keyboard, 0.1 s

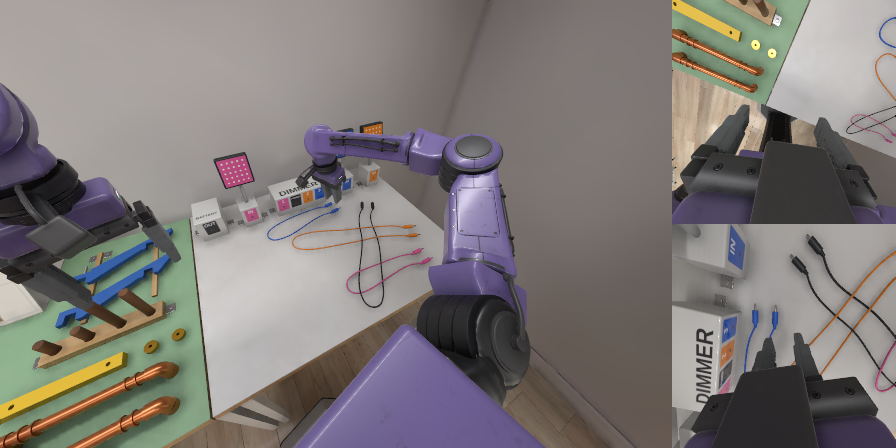R -10 462 579, 14 98 16, 78 -1 -62, 28. L -281 263 166, 0 100 0, 74 0 67, 94. Base. Head -42 46. Camera 1381, 0 71 70, 100 0 0

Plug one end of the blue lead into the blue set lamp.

R> d1 f11 w4 e2
